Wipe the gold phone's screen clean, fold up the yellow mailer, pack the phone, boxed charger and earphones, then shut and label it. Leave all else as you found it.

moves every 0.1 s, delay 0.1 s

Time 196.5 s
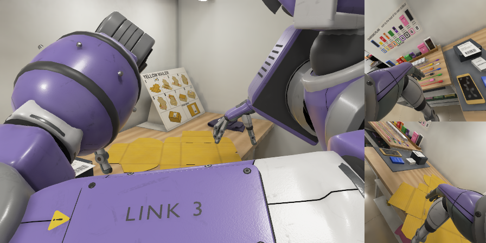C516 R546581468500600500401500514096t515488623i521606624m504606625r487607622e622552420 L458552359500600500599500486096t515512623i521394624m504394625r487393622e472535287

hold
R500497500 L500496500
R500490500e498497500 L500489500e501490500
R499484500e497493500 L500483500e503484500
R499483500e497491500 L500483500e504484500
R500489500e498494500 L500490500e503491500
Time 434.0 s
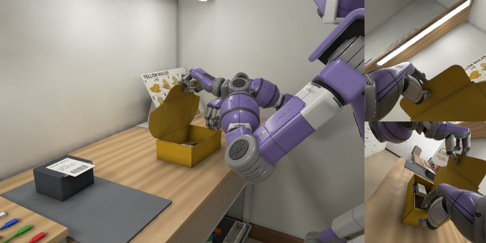C516 R536588529482597487423478440024t515527624i524567626m506567625r490540566e630571545 L504545508425547548540588476000t516461623i527449624m507449625r490458556e546573409

Rm501503502 L507530496511500518500e521515487
L502534499508500514500t503467482m497521486r500499499
L498535502506500511500
L497524503503500506500
hold
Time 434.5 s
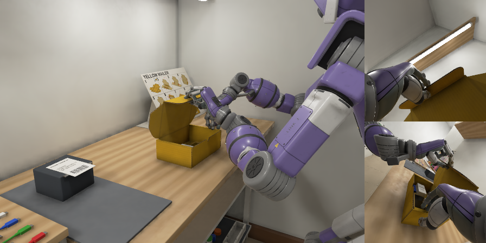C516 R536588529482597487423478440024t515527624i524567626m507567625r490540566e630571545 L508555506416512553510599494000t516462624i527450624m507449625r490457555e555579404

hold
hold
Rt500495500i500505500m500508502 L496503503496500495500t502481492i495508496m499511494
Rm500509502 L495498503495500493500t501500500i500501500m500501500
R500509500500500498500m500509503 L495495503495499493500t500501500i501499500m500499500
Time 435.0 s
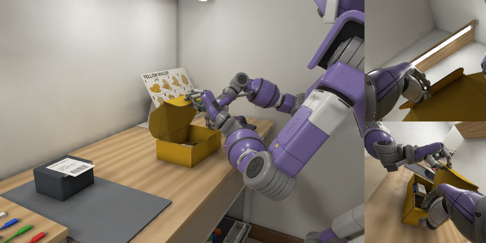C516 R536588529482597487423478440026t515526624i524568626m506567625r490540566e630571545 L508555506416510554509599495000t516462624i526450624m507449625r490457555e555579404

Rt500498500m500504501 L496493503495499494500t500501500i501498500m499498500
Rm500498499 L497492502496500494500t500501500i500498500m500497500
Rm500496498 L497493501497500494500t500502500i500498500m500497500
L496493502497500494500t499508500i500491500m499489500r500502504
R500497501m500498499 L498493501496500495500t499513500i498484500m499482499r500503506
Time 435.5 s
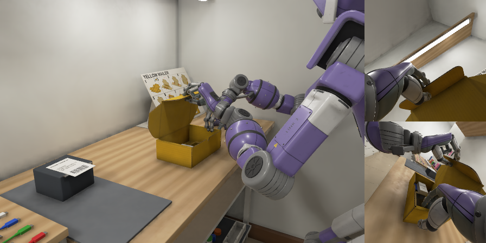C516 R536590529483598487422479440036t515522624i524572626m507574626r490540566e630572544 L507551507418523552519597488004t516465624i528446624m507445625r490457555e554579404

R499481502 L510490493497500496500t499512500i495480499m499483499r500503507
R499466504499501500500 L520488485498500497500t500507500i495483499m500491500r500501506
R499471507495504499500 L519489479497500495500i496492500m500498501r500500504
R498486511490507498500 L511493476495501493500i500502501m500501501r500500503e496494479
R498495513487509497500 L499498476492504488500i501506501e486486475
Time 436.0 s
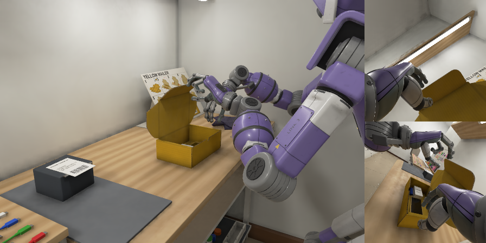C516 R536580531484597485421478443035t515522624i524572626m507572625r490540566e628568547 L513546501421533551528594482038t515478624i523422624m506427625r490460564e555579401

R499496514486511497500 L489501476489506484500i501505501m500501500r500500501e479478471
R499497514486512497500 L485503474488506482500e476470468
R499497515486512497500 L485504473488506482500
R499498516486512497500 L484504471487506481500
R499498516486511497500 L484504473488506481500
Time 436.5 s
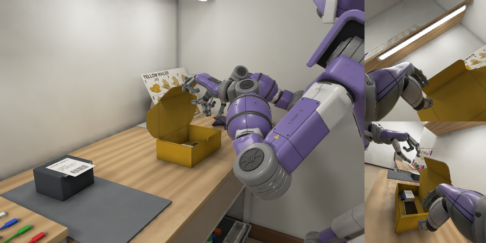C516 R535577538484591463410471468035t515522624i524572626m507572625r490540566e629569547 L509548487439563549550578462035t515478624i524428625m506428625r490460566e545566384

R499497516486511497500 L483505474488506481500
R499497516486512497500 L481507476488506481500
R499497515486512497500 L480507481492506481500
R500498515486511497500 L479508486497505480500
R500498515486511498500 L478510490504504480500
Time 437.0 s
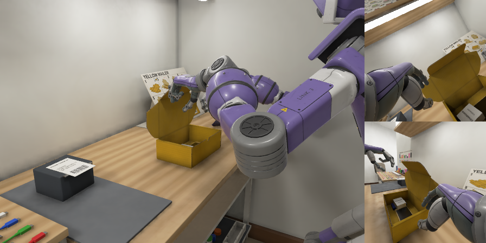C516 R534575546479580444404472496035t515522624i524572626m507572625r490540566e630569546 L500552474471588538567547442035t515478624i524428625m506428625r490460566e538546369

R499498516486512498500 L478511493510503480500
R499498515486512497500 L477512496512502480500
R500497515486511497500 L475514498512501480500
R500497515486511497500 L474514500512501481500
R500498515486511497500 L475514501512501481500
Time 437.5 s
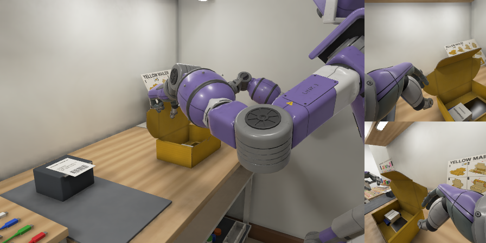C516 R534573553468564430405479524035t515522624i524572626m507572625r490540566e631571545 L489558471507585553578529444035t515478624i524428625m506428625r490460566e539543367

R500499512486512497500 L474515501512501481500
R500499510486512497500 L474516501512501481500
R500500508486511497500 L475516500512501481500
R497499507487511497500 L475515501512501481500
R486498511491507498500 L474516501512501480500
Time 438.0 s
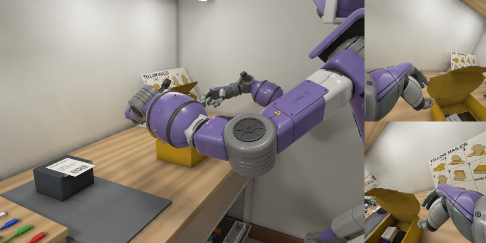C516 R533571560456546423412495547035t515522624i524572626m507572625r490540566e634573544 L476565471535563570584512447035t515478624i524428625m506428625r490460566e536550378

R476497515 L476516501511501481500
R482498509499501500500 L486510501506501489500
R494499503500501500500 L495504500502500497500
L500500499
hold
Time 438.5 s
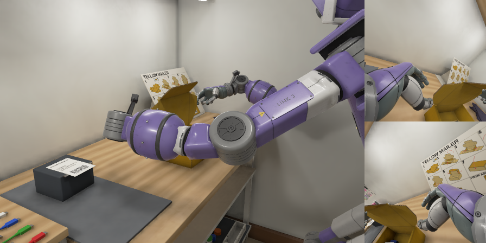C516 R526570564451540422415501553035t515522624i524572626m507572625r490540566e627570545 L467570472550540577584500445035t515478624i524428625m506428625r490460566e532552394

R499501499 L500501501
R494501492 L505500507
R490500484 L510500514500499500500
R487500481 L512500517500498500500
R487500480 L512500518e503504495
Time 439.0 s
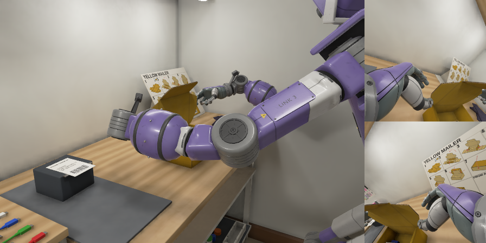C516 R523570561451540423416500554035t515522624i524572626m507572625r490540566e626571543 L469570475549540577584500446035t515478624i524428625m506428625r490460566e533554393

R487500481500501500500 L512500518500499500500
R488500482 L511499516500499500500
R493499489 L507500510
R497500496
hold
